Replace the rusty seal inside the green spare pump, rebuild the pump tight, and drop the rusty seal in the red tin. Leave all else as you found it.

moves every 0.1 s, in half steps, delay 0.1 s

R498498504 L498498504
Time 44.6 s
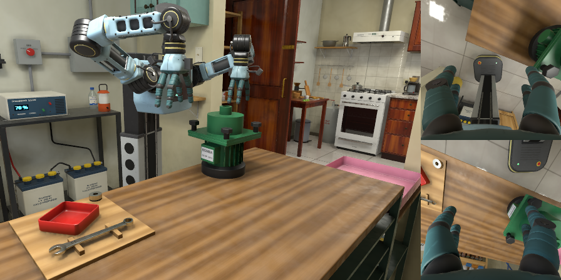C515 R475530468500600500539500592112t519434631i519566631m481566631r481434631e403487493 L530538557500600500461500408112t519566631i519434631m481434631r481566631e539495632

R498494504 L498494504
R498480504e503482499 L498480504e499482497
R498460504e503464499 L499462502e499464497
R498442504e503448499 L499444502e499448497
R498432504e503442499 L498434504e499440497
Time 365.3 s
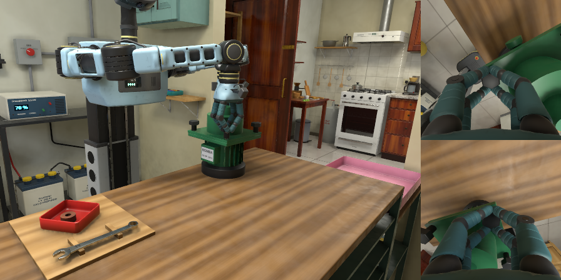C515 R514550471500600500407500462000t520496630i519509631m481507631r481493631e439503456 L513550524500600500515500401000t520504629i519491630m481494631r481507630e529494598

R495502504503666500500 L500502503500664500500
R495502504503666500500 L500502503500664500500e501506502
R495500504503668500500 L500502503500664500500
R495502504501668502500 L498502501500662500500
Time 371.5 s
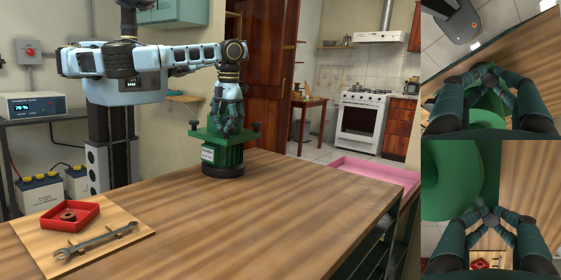C515 R514549471500600500567500426006t519490632i519512632m481514632r481488631e438503456 L514549524500600500598500519009t519512632i519487631m481488632r481511631e528489598

R497500500502658499500t500500499i500493499r500506499 L497500500500660500500t500493499i500499500m500507499
R496500498500664500500i500493499r500507499 L496500501500664500500t500496498i500503499m500504498r500497499
R496500498500666500500t500511496i500487494m500487495r500513494 L497502503500666500500t499489495i500516494m500515493r500485494
R496500501500666500500t500519491i500476486m500476488r500524486e503510503 L497502503502668499500t499482490i500527487m500526485r500474486e503508500
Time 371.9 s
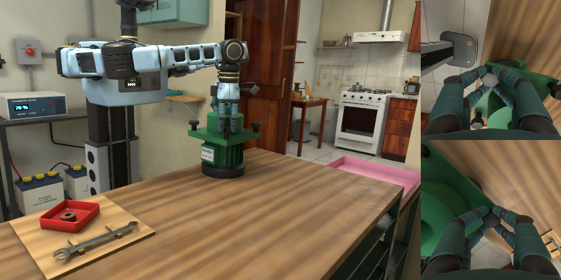C515 R514549471500600500490500400004t519489632i519510632m481515632r481490632e439503456 L514549523500600500579500439007t519509632i519486631m481489632r481511632e529490598

R496500501500666500500t500524487i500468479m500469482r500532479 L497500503502668499500t499478487i500532481m500532479r500468480
R496500501502666499500i500469479 L498500501500666497500
R496498501502666499500m500475484r500527482 L498498501500666500500m500529481r500470481
R496498501502668499500m500475485 L498498501500666500500t499484490e502508499
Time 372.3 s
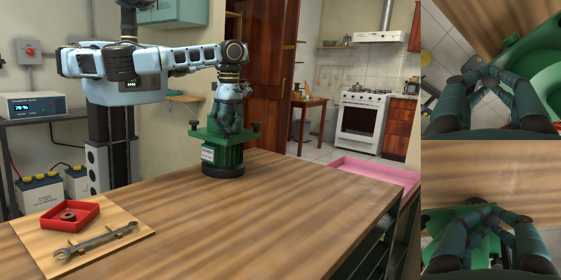C515 R514550471500600500417500445000t520494630i519508631m481508629r481494630e439504456 L513550524500600500501500400000t520504629i519491630m481493630r481508631e529492598

R496498501500668500500t498520489 L498498501500666500500
R496498501501666502500 L498498501500666500500
R496498501501666502500 L498498501500666500500
R496498501502666499500 L498498501500666500500e502506499
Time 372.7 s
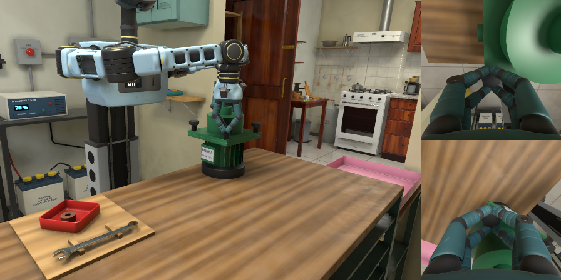C515 R514550471500600500405500531000t520494630i519508631m481508629r481494630e439505456 L513550524500600501423500436000t520503629i519491630m481494630r481509631e529493598

R496498501502666499500 L498498501499668498500
R496498501502666499500 L497498500499668498500
R496498501502666499500 L497498500500666500500
R496498501500668500500 L497498500500666500500e502506499
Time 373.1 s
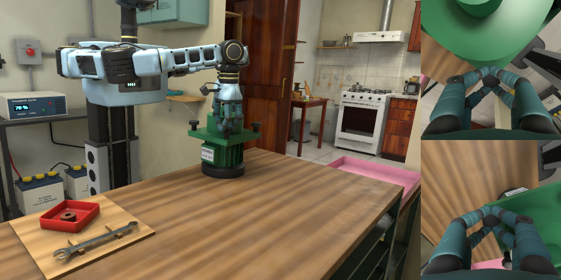C515 R514550471500600500464500593000t520494630i519508631m481508629r481494630e439505456 L513550524501600500402501520000t520503629i519491630m481494630r481509631e530495598

R496498501500668500500 L497498500500666500500
R497498503502666499500 L497498500500666500500
R497498503502656499500 L498498501500662500500
R497498503502642499500 L498498501500650500500e500504497
